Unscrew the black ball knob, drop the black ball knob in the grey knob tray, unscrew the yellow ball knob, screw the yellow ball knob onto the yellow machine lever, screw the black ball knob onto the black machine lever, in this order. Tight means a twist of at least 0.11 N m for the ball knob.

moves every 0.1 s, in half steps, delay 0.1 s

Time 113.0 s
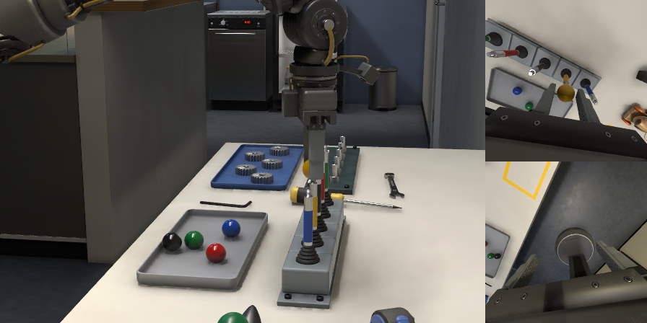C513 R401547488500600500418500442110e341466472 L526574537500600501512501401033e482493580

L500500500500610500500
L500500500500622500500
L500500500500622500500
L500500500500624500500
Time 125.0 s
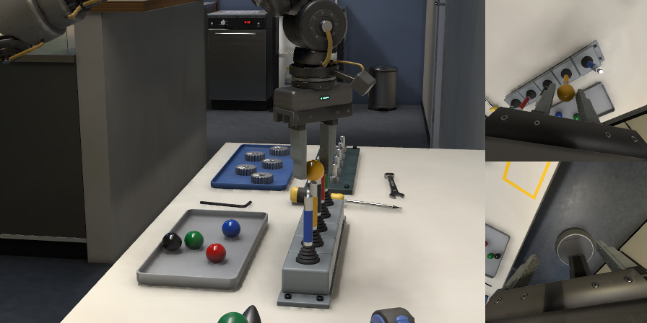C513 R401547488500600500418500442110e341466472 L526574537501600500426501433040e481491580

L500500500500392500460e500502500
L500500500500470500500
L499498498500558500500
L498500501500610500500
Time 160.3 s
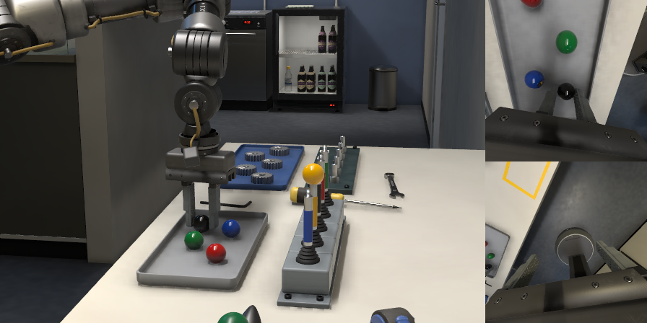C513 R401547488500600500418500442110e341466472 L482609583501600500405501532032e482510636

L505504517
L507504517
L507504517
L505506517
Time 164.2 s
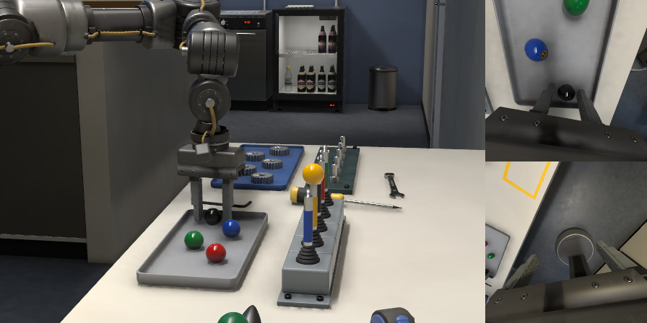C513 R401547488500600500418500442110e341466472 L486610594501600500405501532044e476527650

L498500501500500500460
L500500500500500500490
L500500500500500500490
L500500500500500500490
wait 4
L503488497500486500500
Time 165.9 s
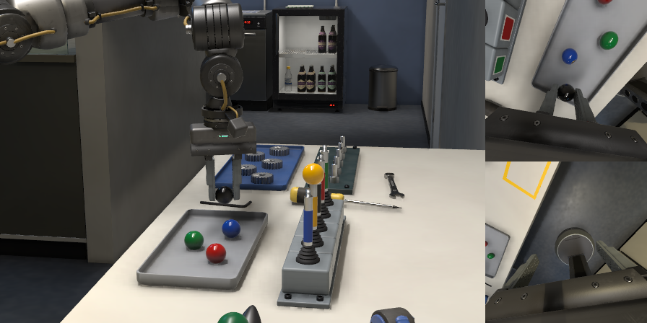C513 R402547488500600500418500442110e341466472 L493596588501600501401501483031e478505642

L565432438498424499500
L567438438498422501500
L568442435500424500500
L569442433499424498500
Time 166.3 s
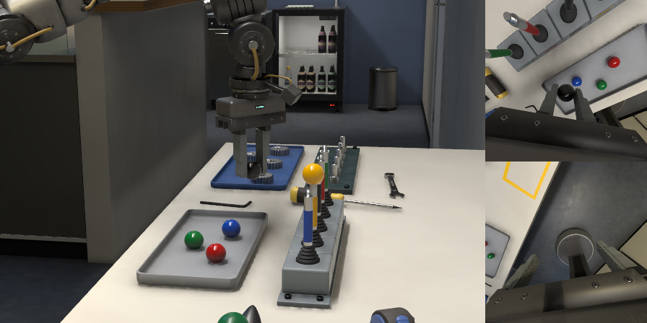C513 R402547488500600500418500442110e341466472 L505583576500600500424500436031e480490627

L569446433499424498500
L570452435499424498500
L568464435499424498500
L560478444499424498500
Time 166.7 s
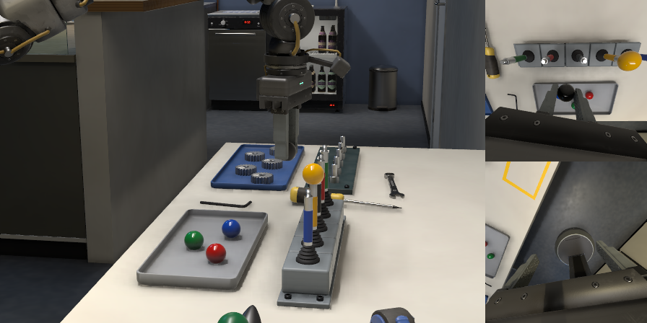C513 R401547488500600500418500442110e341466472 L519572563500600501466501406031e481484608

L542498460499424498500
L525508478499438498500
L510508493499464498500
hold
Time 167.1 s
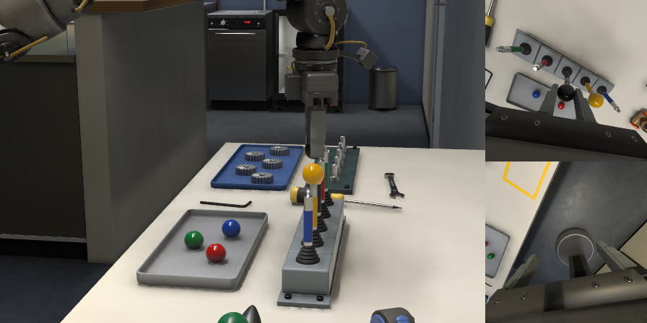C513 R401547487500600500418500442110e341466472 L529571555500600501515501401031e482487595

hold
hold
hold
hold
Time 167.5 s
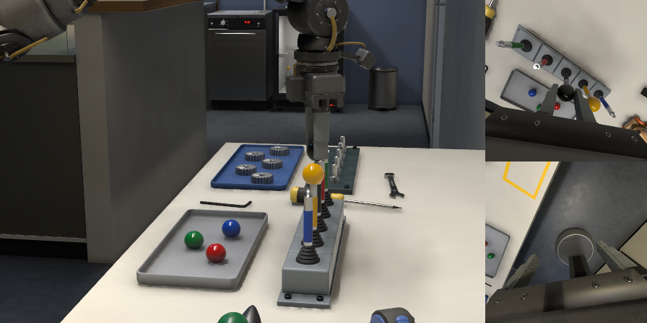C513 R401547488500600500418500442110e341466472 L529571555501600501521500402031e482487594

L500504500
L501508502
L500512500
L500514500500508500500
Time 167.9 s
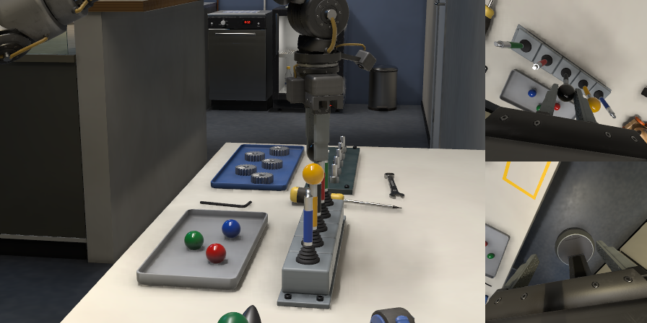C513 R401547488500600500418500442110e341466472 L529572555501600501520500402031e482488594

L500510500500546500500
L500504500498590501500
L500504500501616502500
L500504500501622502500
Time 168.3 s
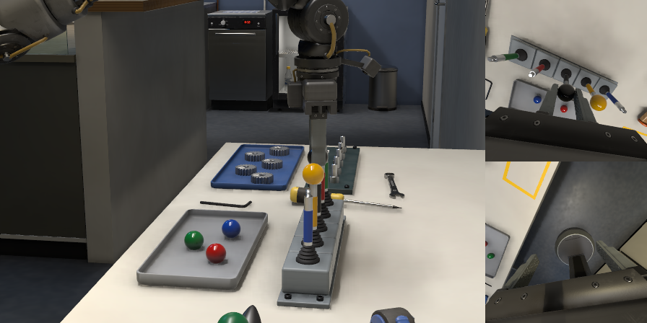C513 R401547488500600500418500442110e341466472 L529573555501600500492500400031e482487594

L499504498502624501500
L499502498502622499500
L499502498500622500500
L499502498500622500500
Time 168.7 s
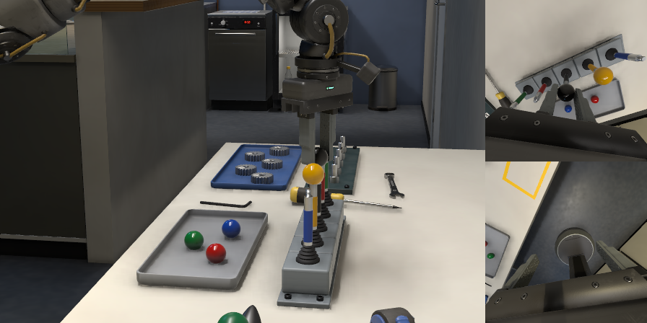C513 R401547488500600500418500442110e341466472 L529573555501600500420501439031e480483592

L499502498502624499500
L499502498502624499500
L498502499502622499500
L498502499500622500500e495492491
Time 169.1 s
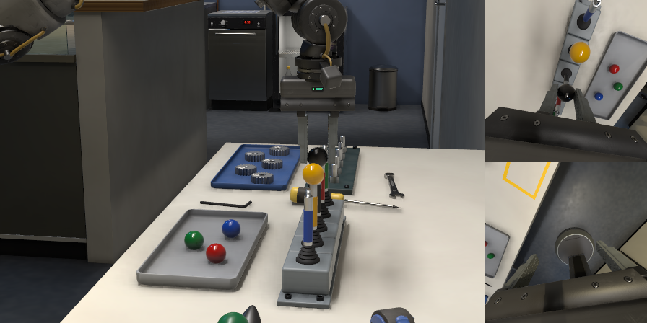C513 R401547488500600500418500442110e341466472 L529573555501600500402501519031e477479589

L498502499501622502500e499498496
L498502499501622502500e502502499
L498502499501622502500e499502498
L498502499500622500500e500502500
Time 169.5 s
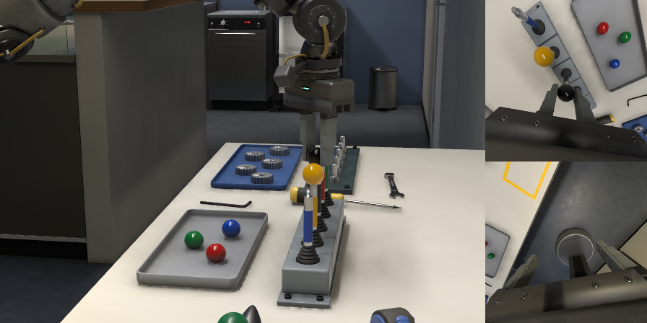C513 R401547488500600500418500442110e341466472 L529574555501600500448500586031e476478588

L498502499502622499500e500500500
L498502499502622499500e499498498
L498502499501622502500e501502498
L498502499501624502500e502504499
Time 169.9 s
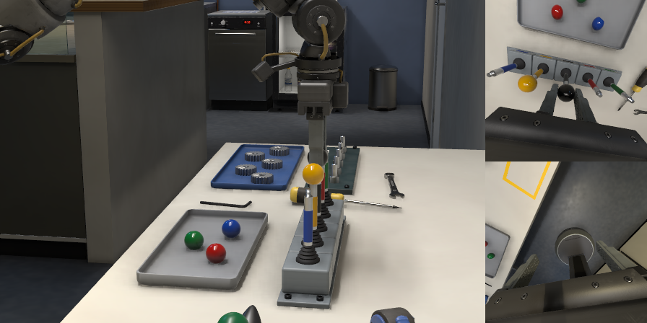C513 R401547488500600500418500442110e341466472 L529574555501600500528499596031e476477588

L498502501501622502500e502504501
L498502501500622500500e502502501
L498502501500622500500e500500500
L498502501501622502500e499500498
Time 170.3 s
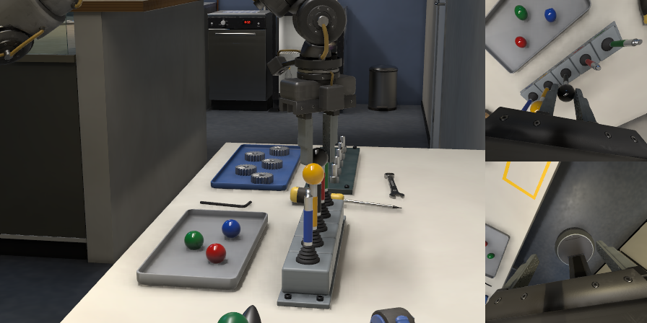C513 R401547488500600500418500442110e341466472 L529574555501600500591499542031e476478588

L498502501502622501500e501502498
L498502501502622501500e502502499
L500502500500622500500
L500502500501624502500
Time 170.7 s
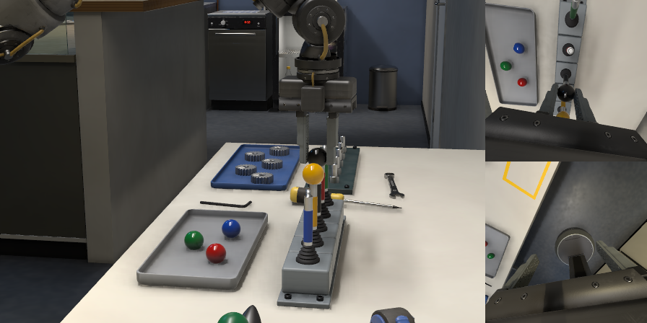C513 R401547488500600500418500442110e341466472 L529574555501600501592499462031e476477588

L500502500501624502500
L500502500502614499500
L500502500502574499500e493494490
L500502500502532499500
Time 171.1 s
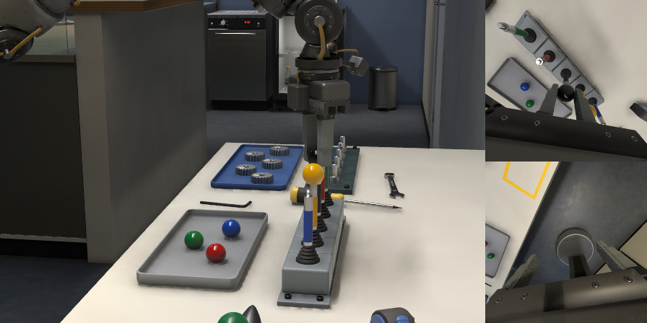C513 R401547488500600500418500442110e341466472 L529574555501600500534500406031e474475584

hold
hold
L500502500500452500515
L500502500500406500509
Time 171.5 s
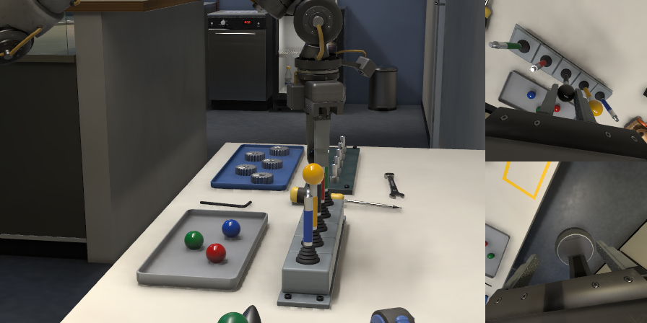C513 R401547488500600500418500442110e341466472 L529574555501600500520500402031e474475584

L500500500498378501500
L500500500498376501500
L500500500500374500500
L500500500500376500500
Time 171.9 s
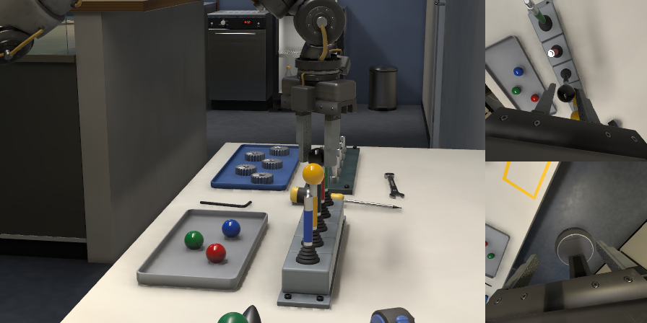C513 R401547488500600500418500442110e341466472 L529574555500600500579500439040e476477587

L499498498499378498500
L498498501500378500500e515524521
L498500501500380500500
L500500500500378500500
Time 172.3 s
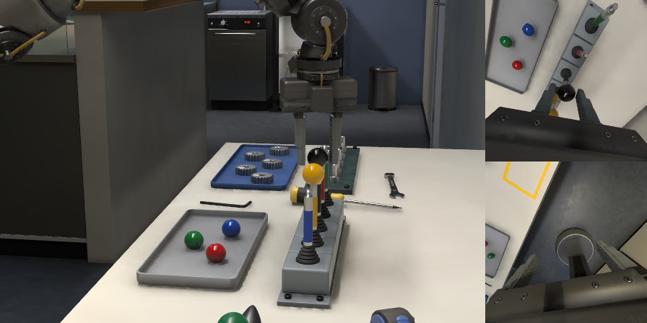C513 R401547488500600500418500442110e341466472 L529574554501600500598499518040e479481591

L500500500499378498500
L500498500499378498500
L498498501500378500500
L500498500500376500500
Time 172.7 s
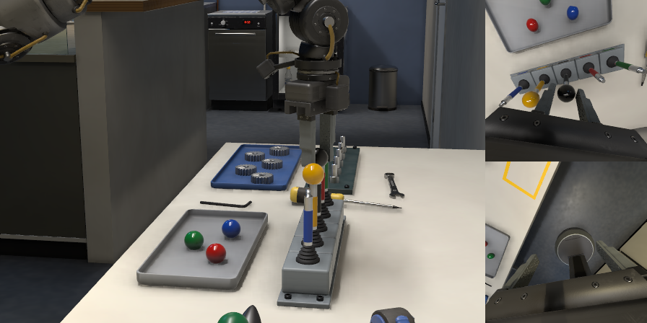C513 R401547488500600500418500442110e341466472 L529574555501600500553499585040e481485593

L500500500500380500500
L500500500500378500500
L498500501498378501500e503506503
L498500499499378498500
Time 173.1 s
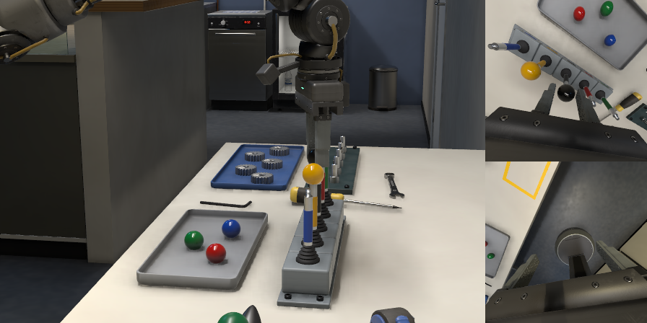C513 R401547488500600500418500442110e341466472 L529574555500600501472499596040e483489594

L498498501499378498500e500496500
L500500500500376500500e499496496
L500500500498376501500
L499500498500376500500e500502500
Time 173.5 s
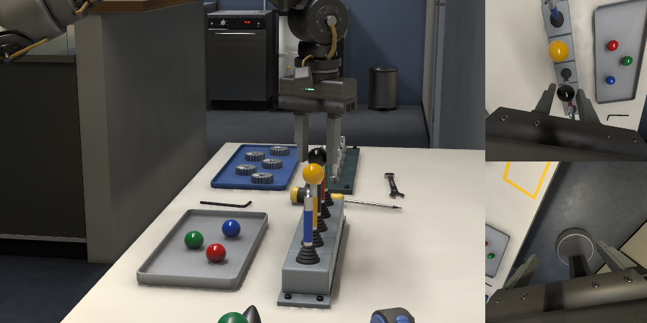C513 R401547488500600500418500442110e341466472 L529574555501600500410500544040e483489595

L500498500500378500500e498496499
L500498500500378500500
L498498501499376498500e501500502
L498500501499378498500e501500502
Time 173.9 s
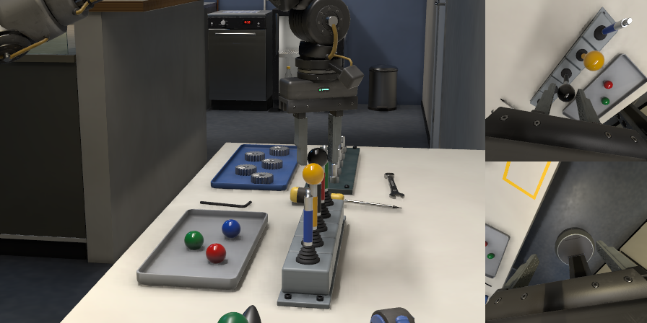C513 R401547488500600500418500442110e341466472 L529574555500600501407501462040e483489594

L500500500498378501500
L500500500498378501500e500502500
L500500500498376501500
L498498501500394500460
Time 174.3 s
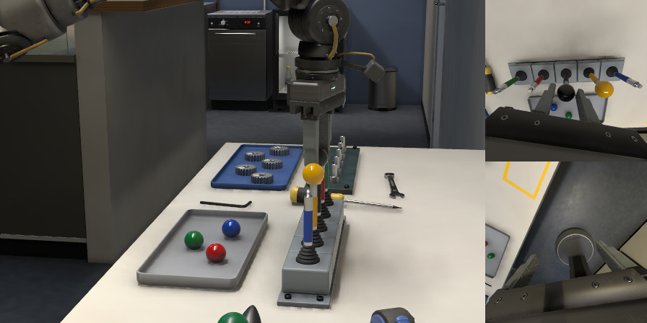C513 R401547488500600500418500442110e341466472 L529574555500600500467500406040e483490595

L500498500500470500500
L500500500500558500500
L500500500500610500500
L500500500500622500500
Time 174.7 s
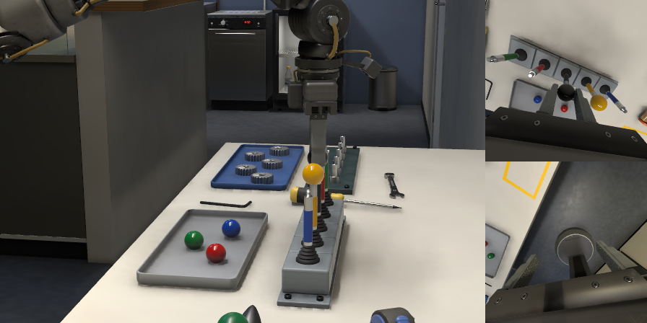C513 R401547488500600500418500442110e341466472 L529574555500600500492500400031e483490595

L499500498502624499500
L499500498502624499500
L499500498500622500500
L499500498500622500500
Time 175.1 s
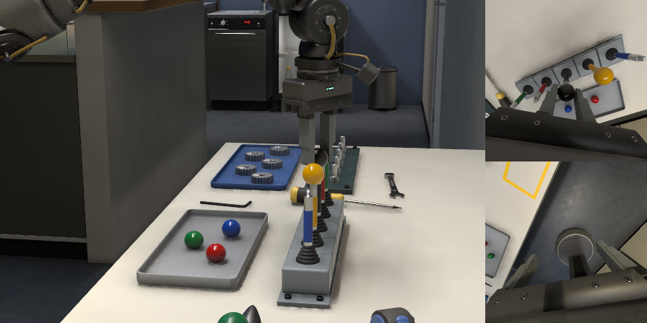C513 R401547488500600500418500442110e341466472 L529574555500600500420501439031e481486593

L499500498500622500500
L499500498502624499500
L499500498502622499500
L499500498502624499500
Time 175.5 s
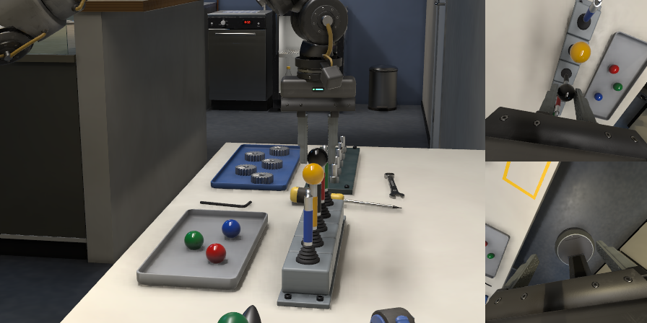C513 R401547488500600500418500442110e341466472 L529574555501600500402501518031e479481591

L498500499500622500500
L498500499501622502500e493488490
L498500499501622502500e499498496
L498500499501622502500e500500500
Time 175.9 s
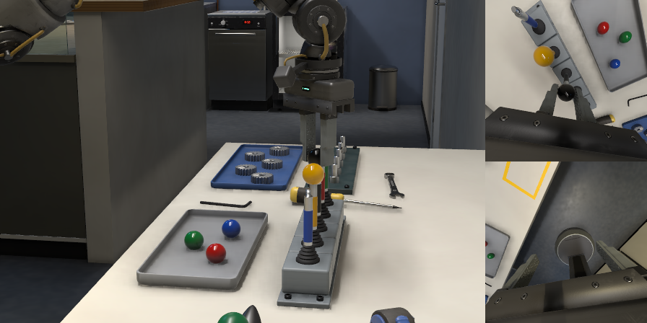C513 R401547488500600500418500442110e341466472 L529574555501600500448500585031e476478588

L498500499500624500500e500500500
L498500499500624500500e499500498
L498500499502622499500e501502502
L498500499502622499500e500500500
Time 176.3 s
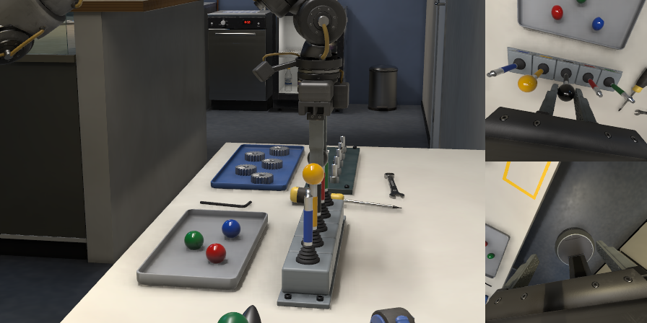C513 R401547488500600500418500442110e341466472 L529574555501600500529500596031e476478588

L498500499500622500500e499498498
L498500501501622502500e499500498
L498500501501622502500e500502500
L498500501501622502500e501502502
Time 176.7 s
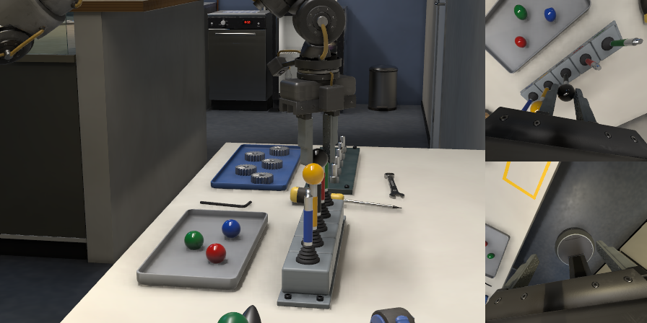C513 R401547488500600500418500442110e341466472 L529574555501600500591499542031e476477588

L498500501500622500500e502502501
L498500501500622500500e500500500
L498500501502622499500e499498498
L500500500502622499500
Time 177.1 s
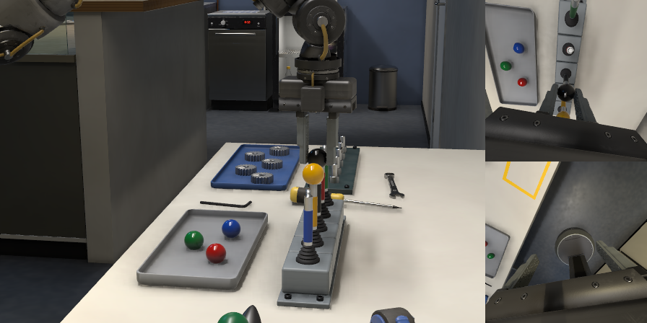C513 R401547488500600500418500442110e341466472 L529574555501600500592499461031e476477588

L500500500502622501500
L500500500501616502500
L500500500501578502500
hold
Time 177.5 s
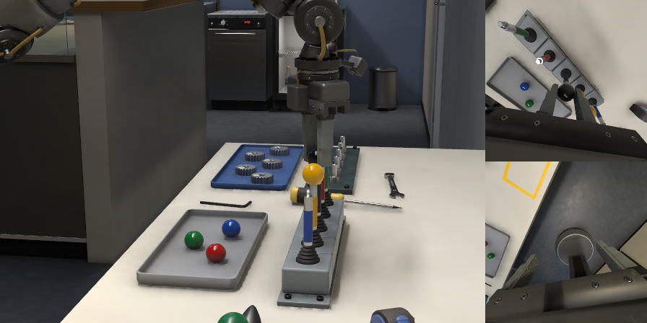C513 R401547488500600500418500442110e341466472 L529574555501600500535500406031e475475585

L500500500502506499500
hold
hold
L500500500500452500514
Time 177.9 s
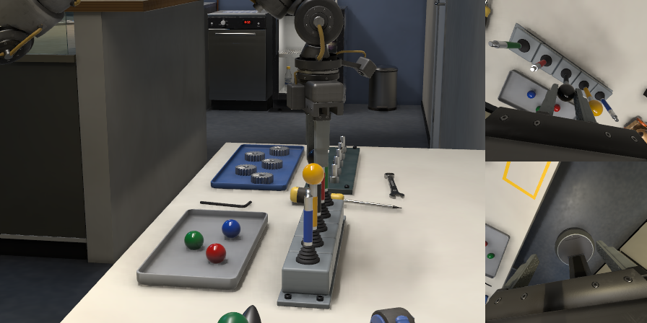C513 R401547488500600500418500442110e341466472 L529574555500600500520500402031e474475584

L500500500500406500509
L500500500500380500500e516520524
L500500500500378500500
L500498500499378498500
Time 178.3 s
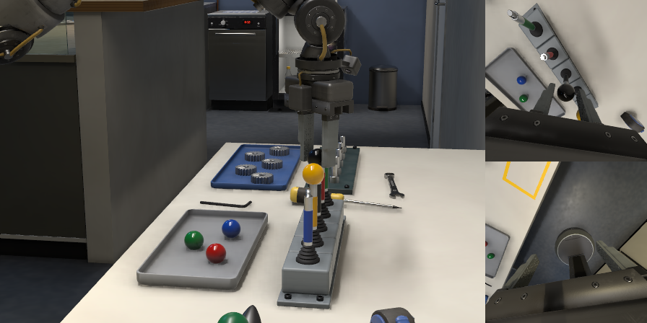C513 R401547488500600500418500442110e341466472 L529574555500600500565500424040e476477586

L500498500499378498500
L498500501500378500500
L498500501500378500500
L500500500500378500500
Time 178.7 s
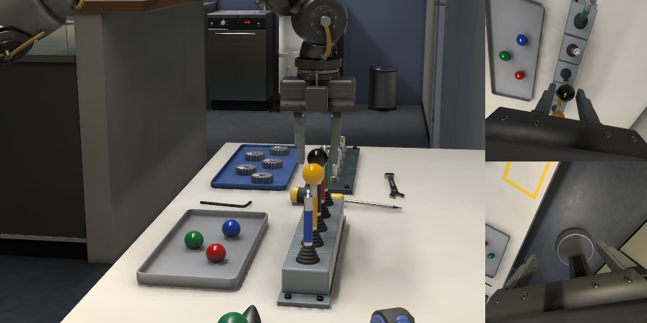C513 R401547488500600500418500442110e341466472 L529574555501600500600499497040e478481590

L499500498499378498500e513526517
L500500500499378498500
L498500501500378500500
L500500500498378501500
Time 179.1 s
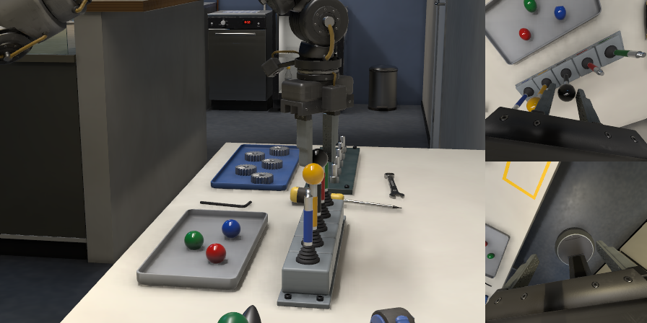C513 R401547488500600500418500442110e341466472 L529574555501600500569499572040e481485593

L500500500500378500500
L500500500500378500500
L498498501500378500500e502504501
L498500501499378498500
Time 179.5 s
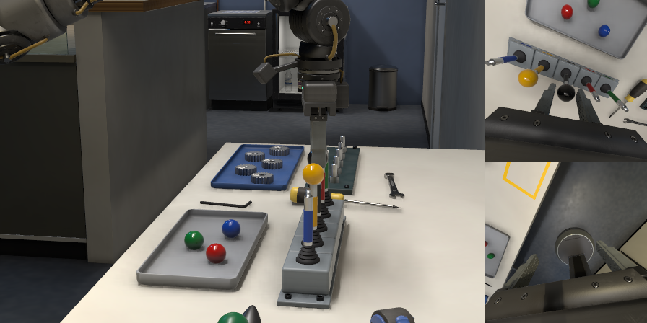C513 R401547488500600500418500442110e341466472 L529574555500600500492500600040e483489594

L498498501499378498500e500496500
L500500500500378500500
L499498498498378501500e499498498
L500500500500376500500e499500498
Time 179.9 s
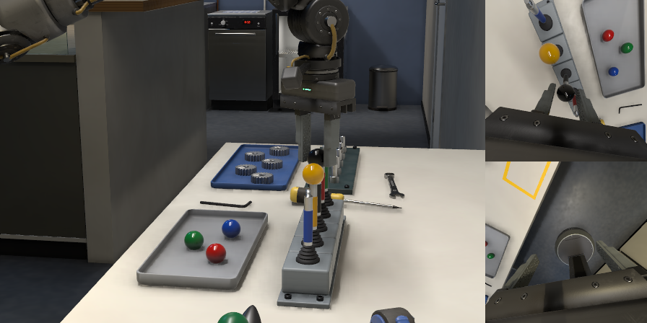C513 R401547488500600500418500442110e341466472 L529574555501600500421500561040e483489595

L500500500500378500500e498498501
L500500500500378500500e499500498
L498500501499378498500e498496501
L498500501499378498500
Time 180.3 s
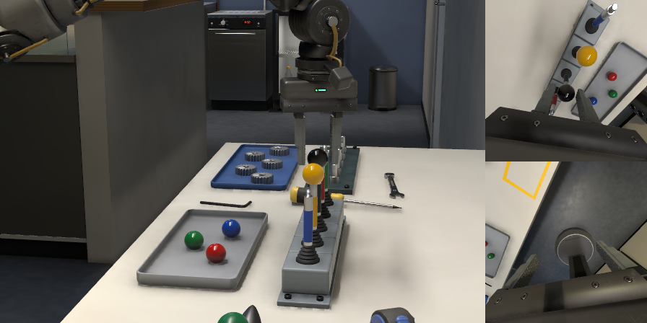C513 R401547488500600500418500442110e341466472 L529574555500600500402500482040e483489595

L500498500498378501500e501500502
L500500500498378501500e499498498
L500498500500392500460
L498500501500470500500
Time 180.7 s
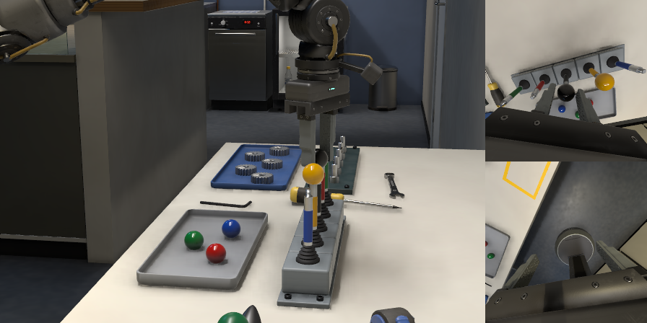C513 R401547488500600500418500442110e341466472 L529574555500600500447500415040e483489595

L499500498500556500500
L500500500500610500500
L499500498500622500500
L499500498500622500500
